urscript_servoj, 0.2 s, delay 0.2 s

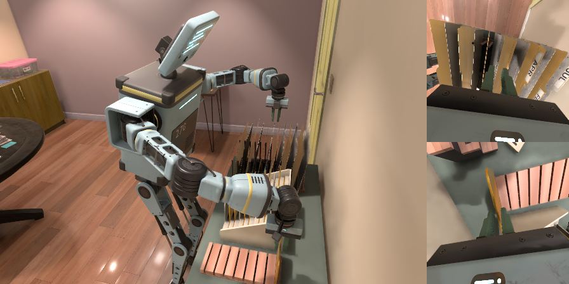R joints 94 33 -100 55 -86 76 -73, 590 -322 897, -4 0 -100, -99 -10 4, 15. L joints 94 65 -76 105 89 -98 -46, 437 373 1044, -4 0 -100, 100 9 -4, 17. Torso joints 497. Base. Camera 647 -995 1686, -34 80 -49, 93 36 -5
servoj([1.6449, 0.5764, -1.7525, 0.9684, -1.5076, 1.3178, -1.2808]) # right
rq_move(220) # right
servoj([1.6354, 1.1379, -1.3318, 1.8247, 1.5576, -1.7081, -0.8045]) # left
rq_move(216) # left
set_torso([0.497])
set_base([0.000, 0.000, 0.0000])

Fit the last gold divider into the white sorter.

servoj([1.6434, 0.5719, -1.7552, 0.9602, -1.5050, 1.3195, -1.2845]) # right
servoj([1.6382, 1.1394, -1.3299, 1.8272, 1.5587, -1.7098, -0.8036]) # left
set_torso([0.495])
